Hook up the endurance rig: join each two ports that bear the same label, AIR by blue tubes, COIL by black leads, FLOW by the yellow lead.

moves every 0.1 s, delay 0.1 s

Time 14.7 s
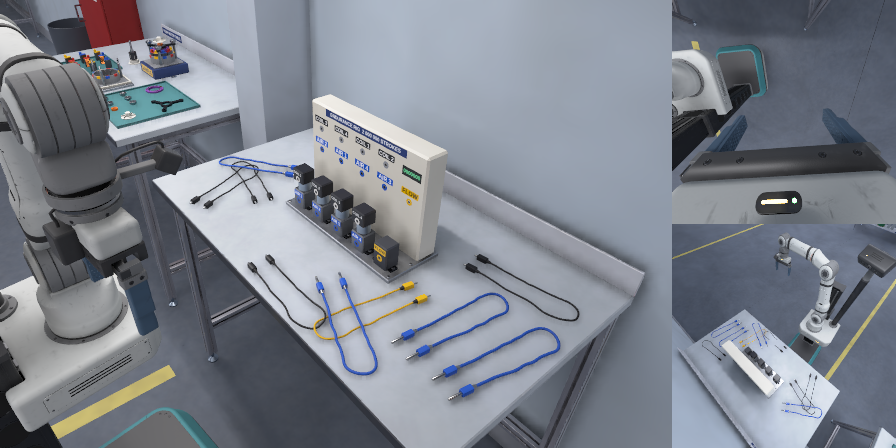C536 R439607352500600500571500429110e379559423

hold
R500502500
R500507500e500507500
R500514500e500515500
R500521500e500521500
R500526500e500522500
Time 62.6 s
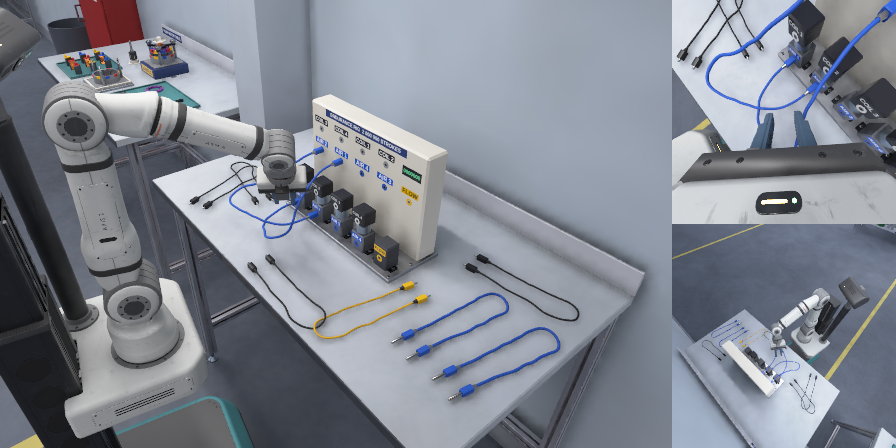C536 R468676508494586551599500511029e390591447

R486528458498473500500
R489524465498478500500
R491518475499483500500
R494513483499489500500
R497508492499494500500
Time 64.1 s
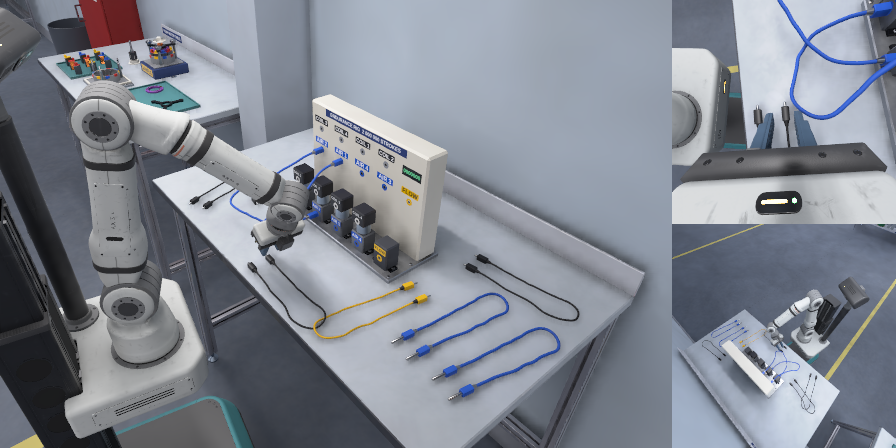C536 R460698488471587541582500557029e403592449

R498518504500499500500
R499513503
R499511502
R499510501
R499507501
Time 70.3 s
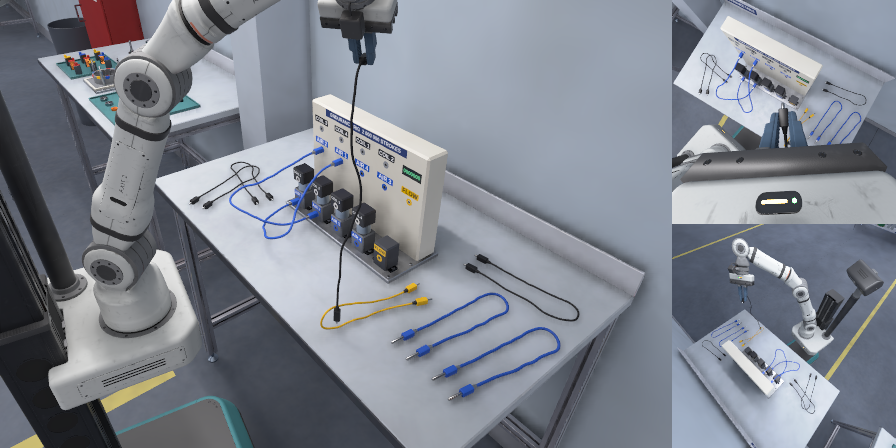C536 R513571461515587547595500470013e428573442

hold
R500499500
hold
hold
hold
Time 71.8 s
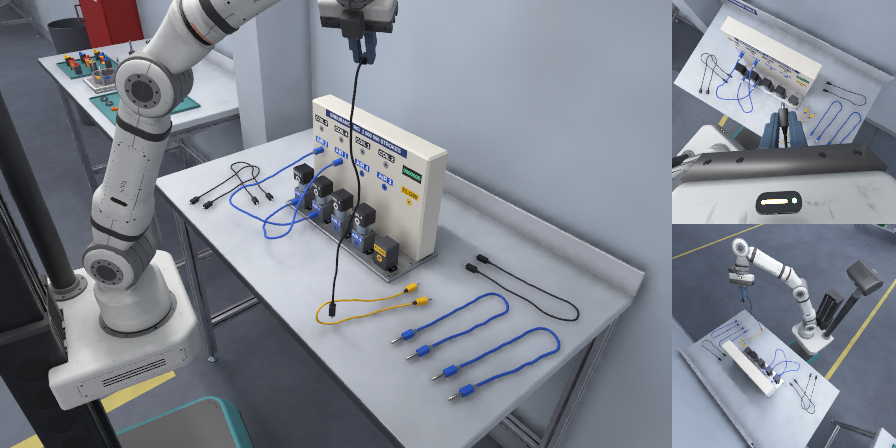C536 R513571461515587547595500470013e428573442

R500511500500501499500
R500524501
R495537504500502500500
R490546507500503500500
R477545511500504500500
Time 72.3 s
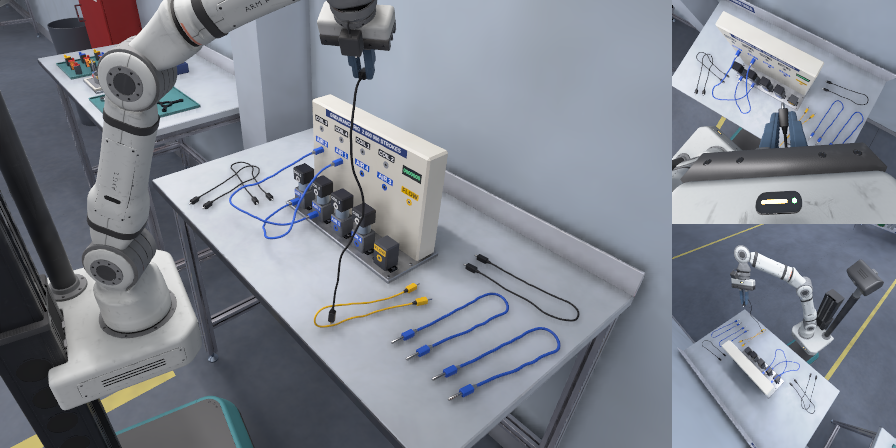C536 R512583462516587547595500468013e415569444

R464538514500504500500
R455530516500504500500
R453526518500504500500
R452523521499505500500
R453521523499506500500
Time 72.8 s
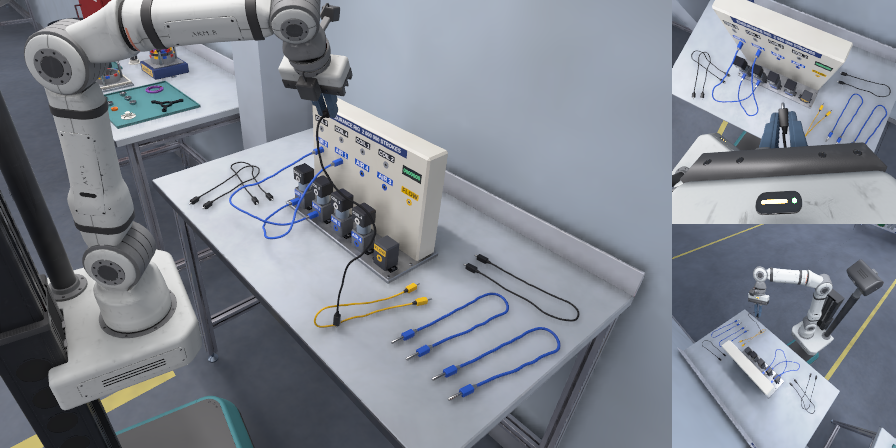C536 R495599469520586547592500461013e391566447

R456516526500509501500
R463513528501512501500
R476514529500513501500
R488519527500513500500
R496532524500512500500
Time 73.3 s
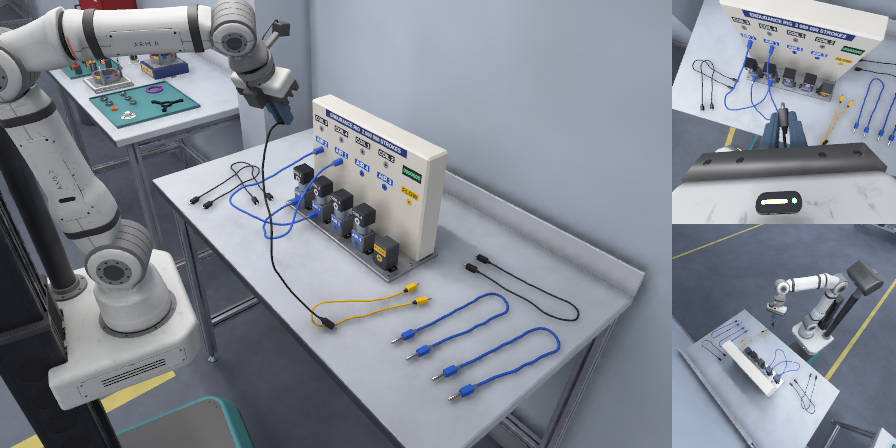C536 R474609484528587541583500444013e366569442

R499545522501511500500
R500552520501509500500
R501554517500507500500
R501555515500506500500
R501555514500506500500
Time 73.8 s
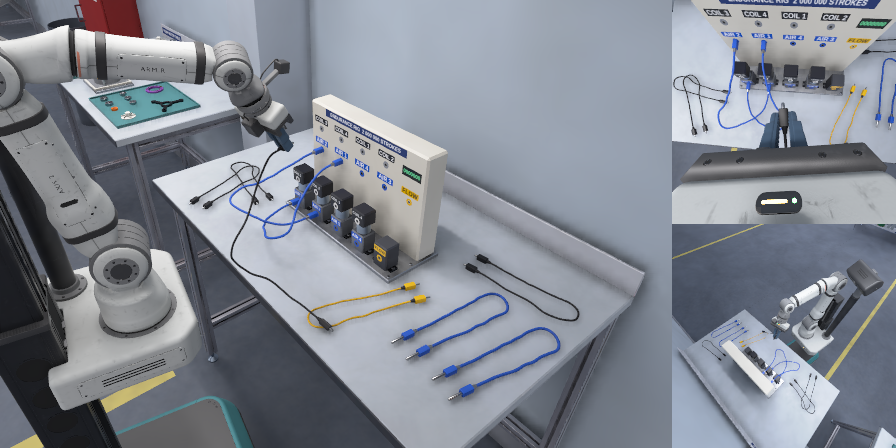C536 R473631494535586536573500431013e367568438

R502555514500505500500
R503555513500505500500
R508554513500505500500
R516551513500504500500
R526546514501504500500
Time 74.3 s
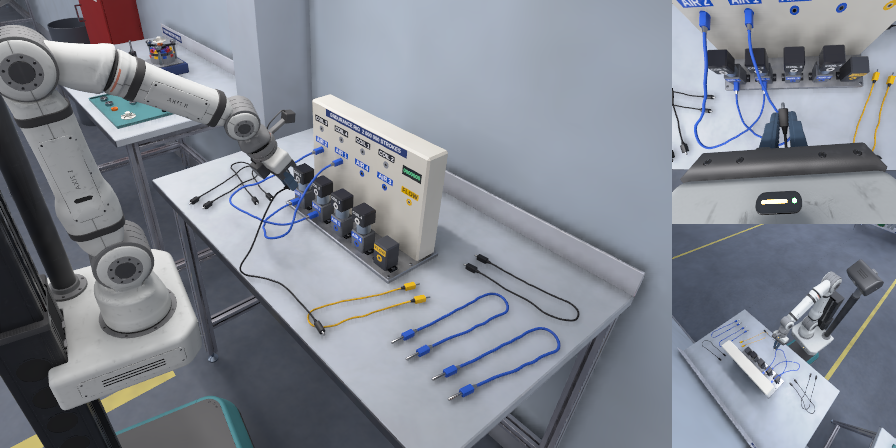C536 R475660501538586533565500424013e381566442

R533540513501503500500
R532530510500502500500
R526521507500502500500
R516511504500501499500
R508504502
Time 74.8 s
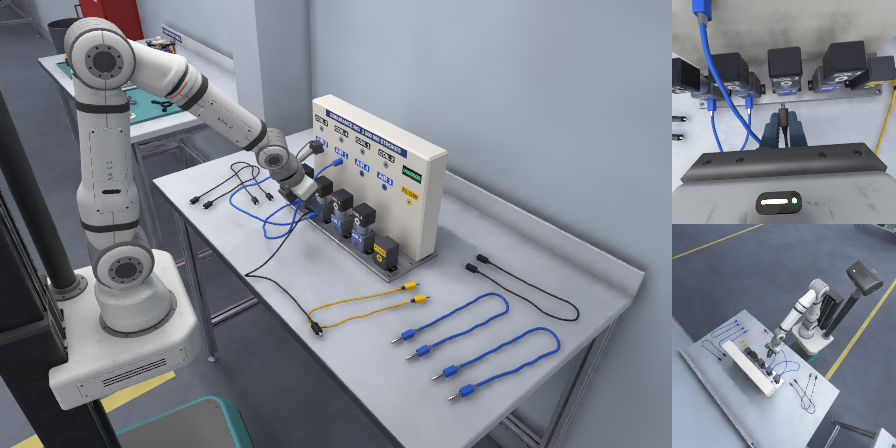C536 R489679507539587531562500421013e405567455

R504500501
R502500501
R501500501
hold
hold
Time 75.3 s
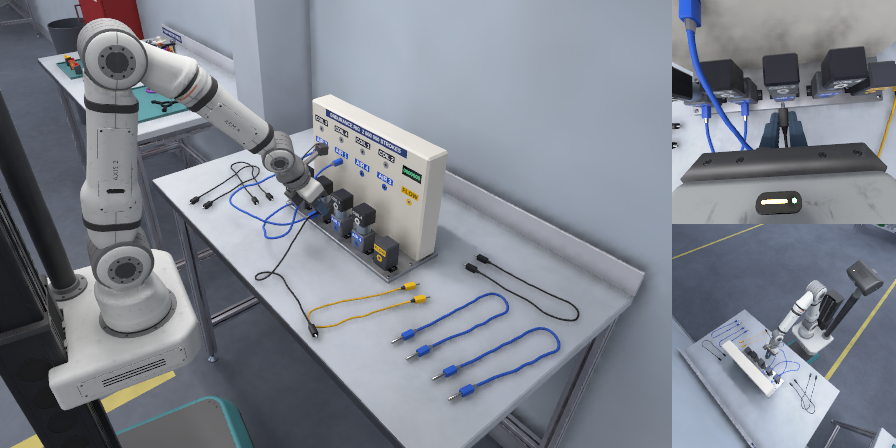C536 R492681508540586531561500421013e407568457

hold
R501500501
R503501502
R505501502
R505501503
R505500503
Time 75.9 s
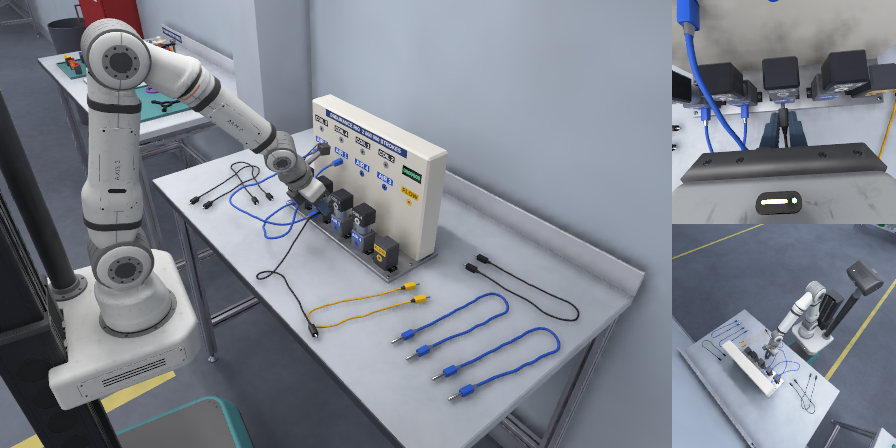C536 R493681509540586531561500421013e409568457

R505500504
R505500503
R504500503
R504499503
hold
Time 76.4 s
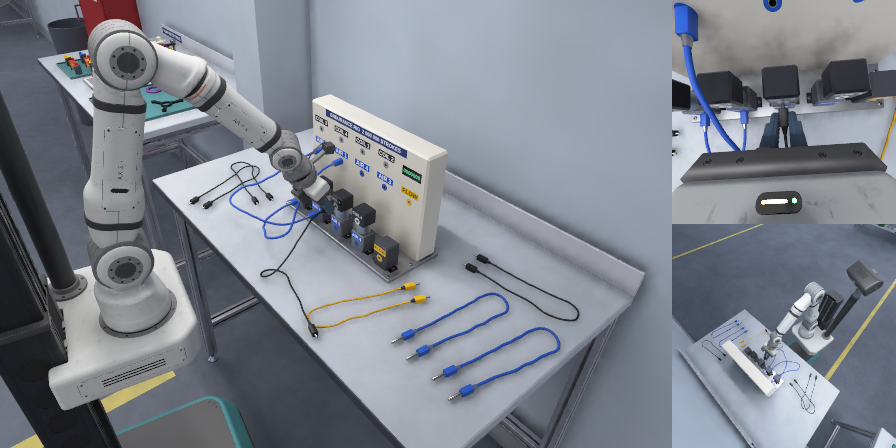C536 R496681511540586531561500421013e411569459

R502499502
R501499501
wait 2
R504499503
R507499506
R509499507
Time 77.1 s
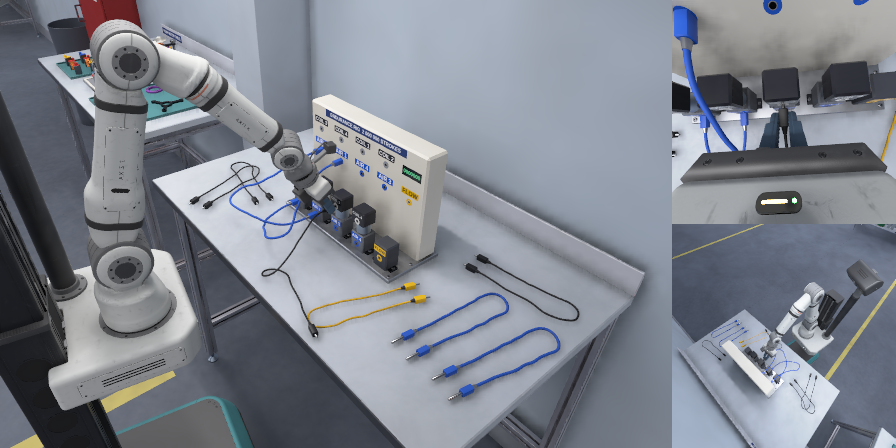C536 R496681511539587531561500421013e412569459

R510499508
R510499508
R511499509
hold
hold
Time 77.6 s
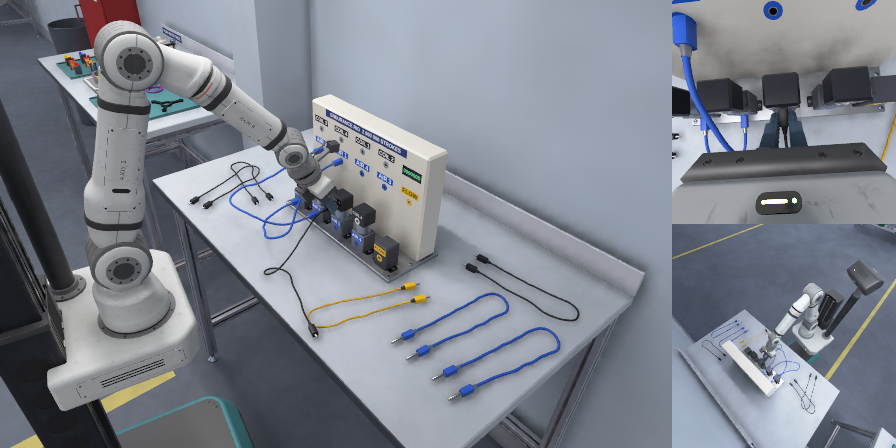C536 R497681512538588530562500421013e414569460

R506499505
R501499501
R499499500
R498499499
hold
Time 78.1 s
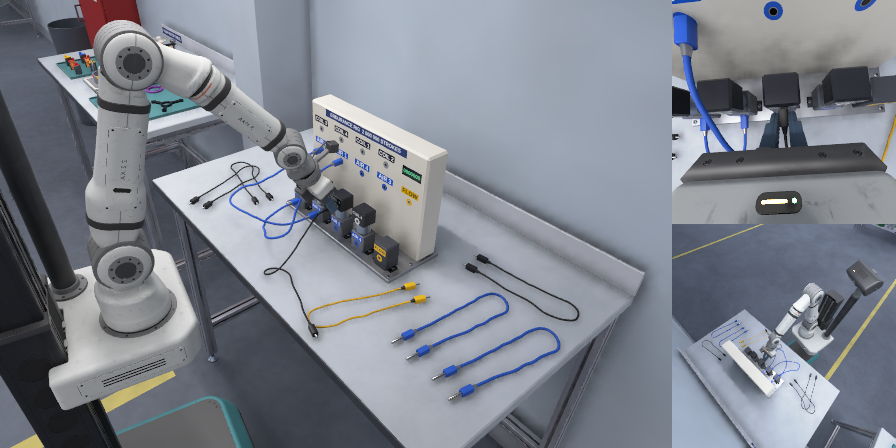C536 R497681512540587531561500421013e413569460

hold
R500499500
hold
hold
hold
R500500500
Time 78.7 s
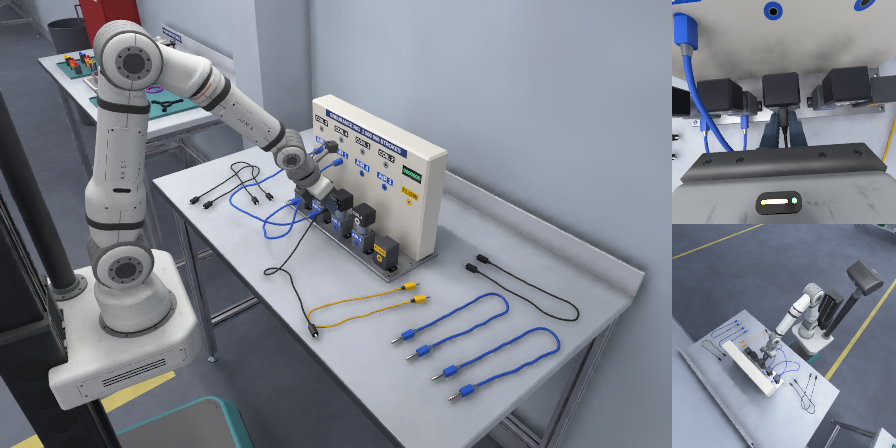C536 R497681512540586531561500421013e413569460

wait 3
R500500500500500500516
R499499499
R498499499
hold
hold
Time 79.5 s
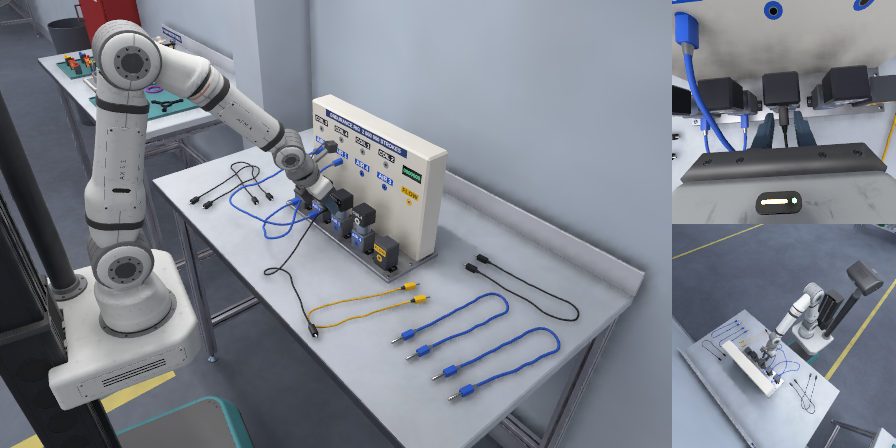C536 R497681512540586531561500421029e412569459

hold
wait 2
R499497499
R496490496500502500500
R492483492500504500500
R488476486500508500500
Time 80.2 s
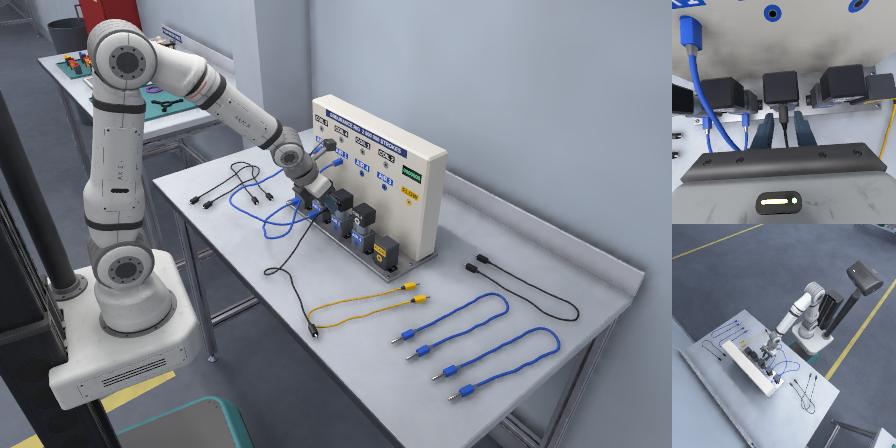C536 R496678511540586530560500420029e411568458

R489477480500512500500
R493488473500517500500
R499501467500522500500
R502509461500526500500
R502512458500529500500
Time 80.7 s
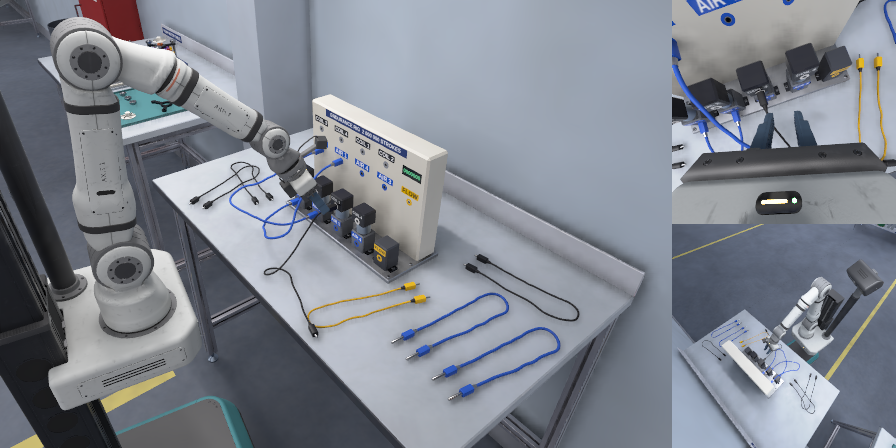C536 R493673498547586518535500406029e399566452

R501512456499531500500
R500512456499531500500
R500512455500531500500
R498512455500531500500
R498512456500531500500
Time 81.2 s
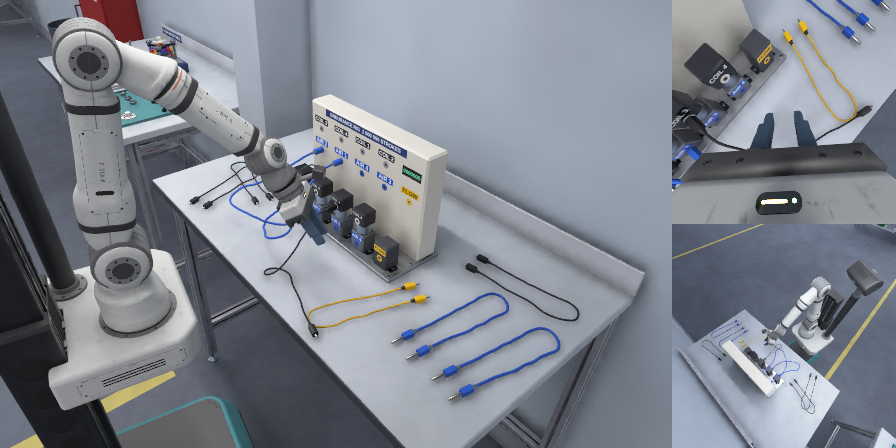C536 R493680472549587488476500403029e401566452

R497512457500531500500
R495512456500531500500
R494512457499531500500
R493512458499531500500
R492512459500530500500
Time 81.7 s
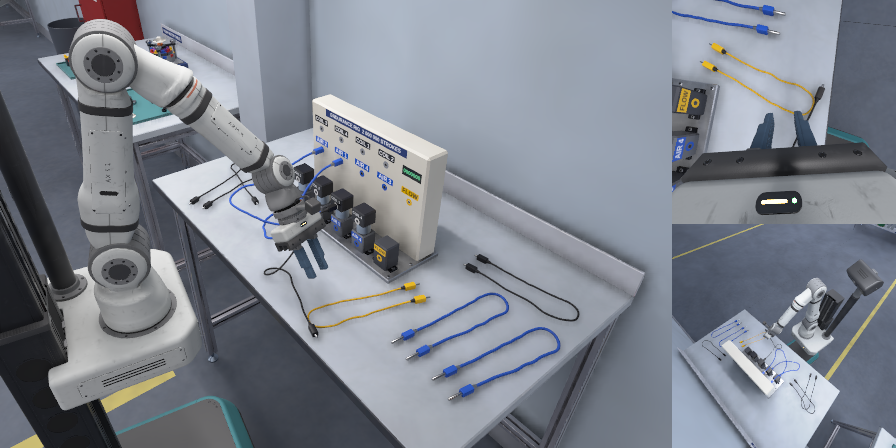C536 R491686452537587466433500426029e406567452

R490510463500527500500
R490508469500523500500
R492506477500517500500
R495505484499512500500
R498503492499506500500
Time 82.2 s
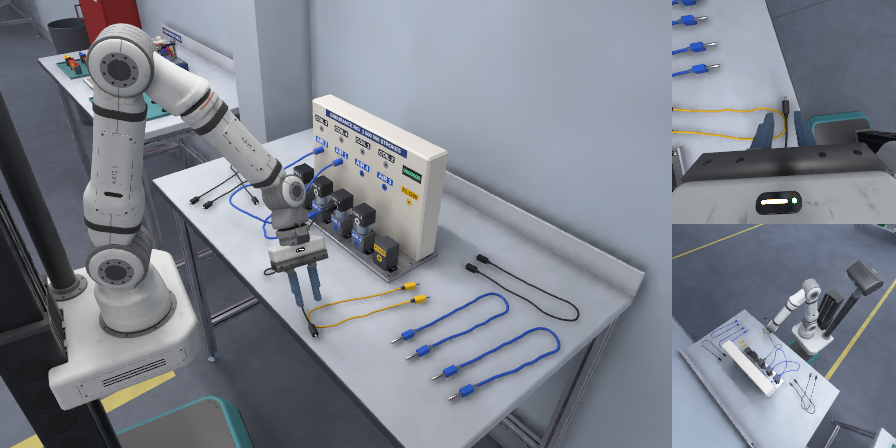C536 R486690435520587455409500459029e414569451

R500502496
hold
hold
hold
R502509498
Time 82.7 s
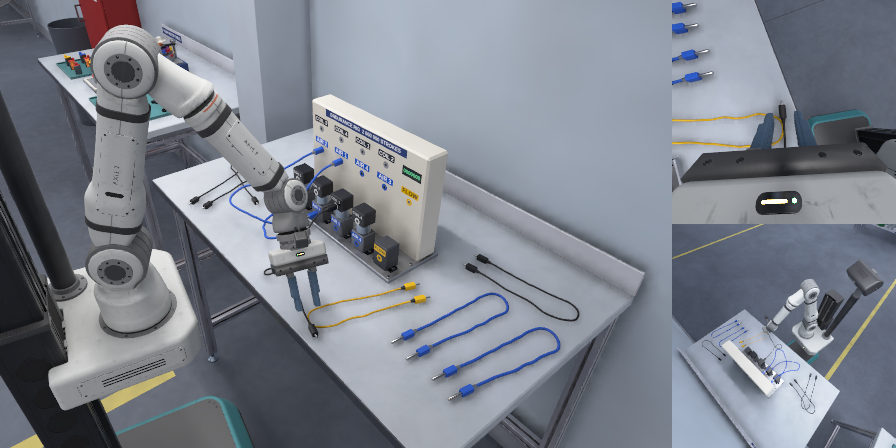C536 R486691434519586453407500462029e416569451

R504518495501499500500
R505521494
R504518495500499500500
R502515496
R502513497
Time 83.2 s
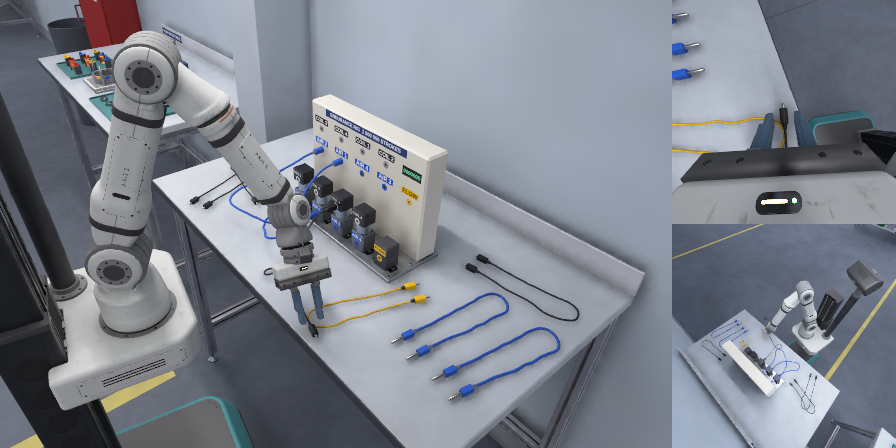C536 R488700431519587454408500461029e425572451

R501511498
R500509498
R500506499
hold
hold
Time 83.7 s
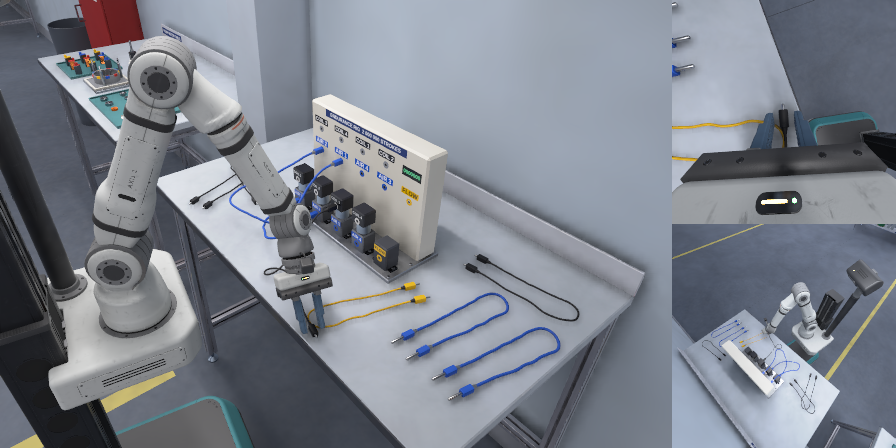C536 R488704430519587454408500461029e429574452

R500499500500500500471
hold
hold
R500500500
hold
hold
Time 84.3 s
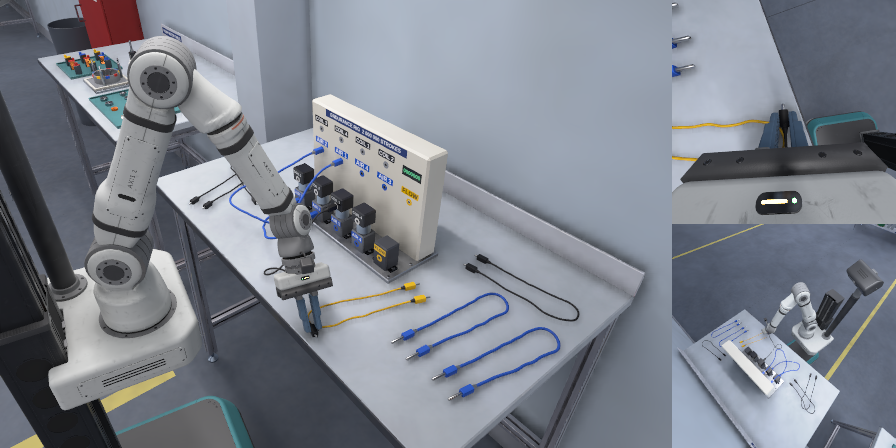C536 R488704430519587454408500461013e429574452

hold
hold
R500490500500498500500
R500478502500496500500
R500464507500493500500
R500455514500490500500
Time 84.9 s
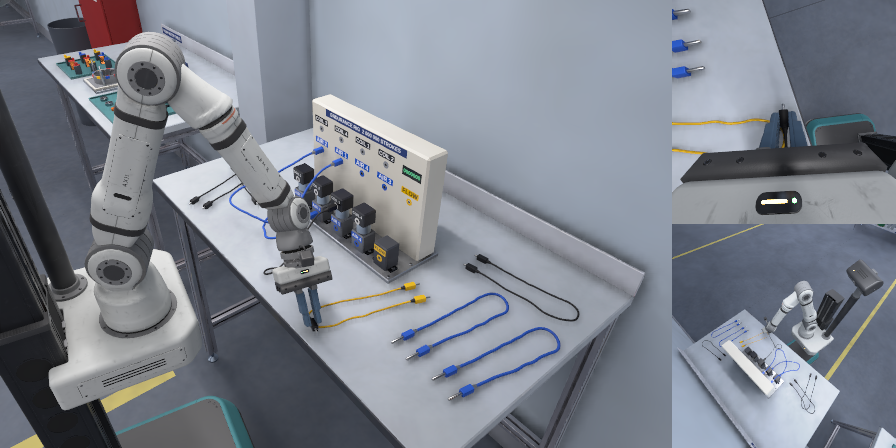C536 R488698431521587455410500457013e424572451

R500453524500486500500
R499455531500484500500
R499457536500483500500
R499458538500483501500
R499459539500482501500
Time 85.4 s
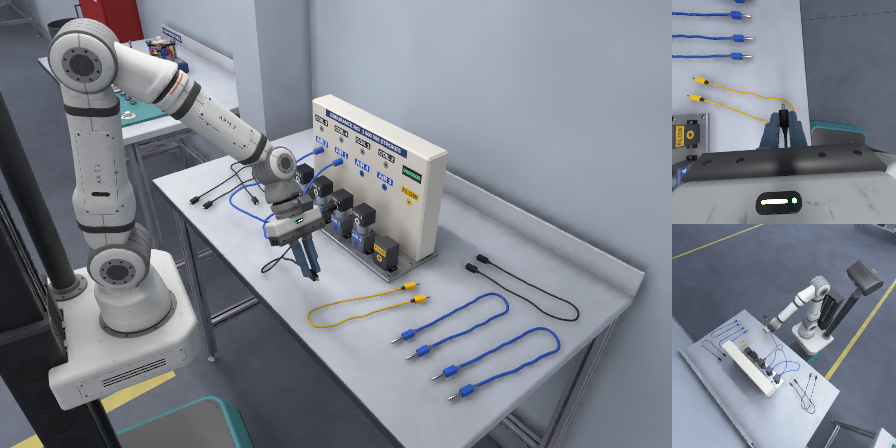C536 R488672448534586463426500433013e396566449

R499460540501482500500
R498462542501481500500
R498462543500481500500
R498464544500481500500
R498465545500481500500
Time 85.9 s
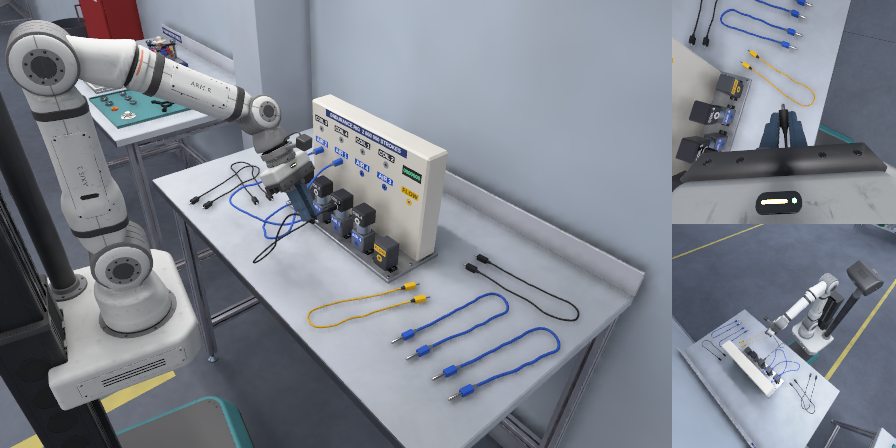C536 R487652470544587476453500412013e384566444

R497467547501481500500
R497468549501480500500
R497471550500480500500
R497473551500480501500
R496477553501480501500
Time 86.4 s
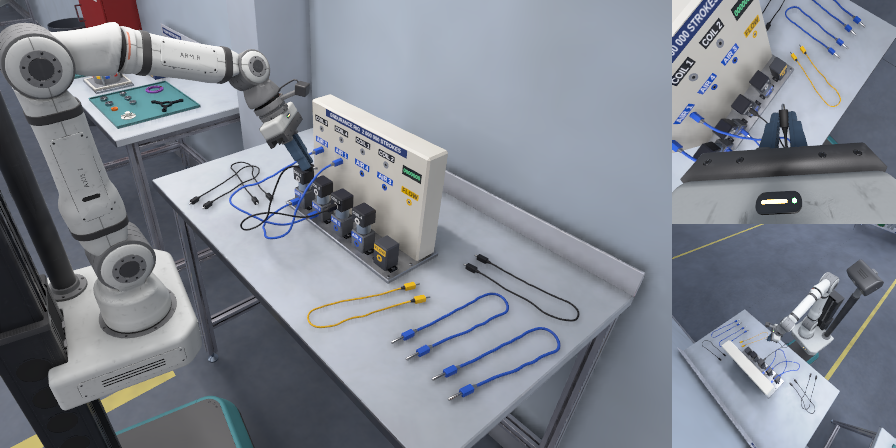C536 R485637493549586491483500401013e383566442

R495480554501479500500
R495484556500479500500
R495488557500480500500
R495493558501480500500
R494497558501480500500
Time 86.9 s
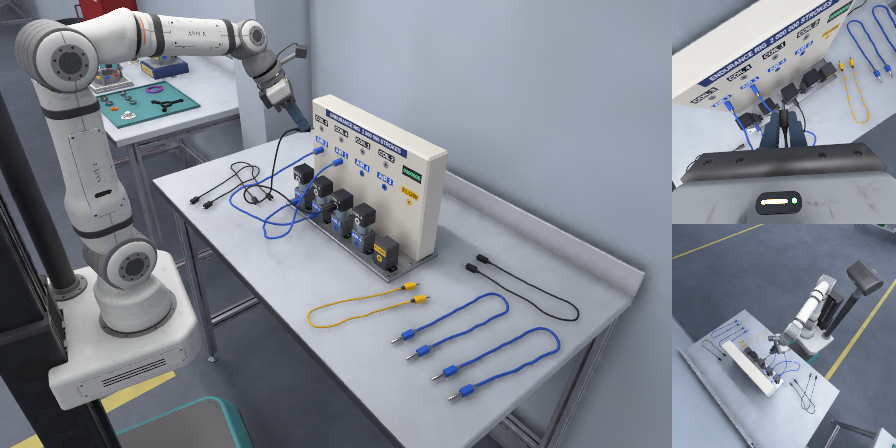C536 R481628525548587511523500403013e391566449

R493503558501481500500
R493509557501482500500
R495516554501482500500
R496522549501484500500
R501529533500487500500
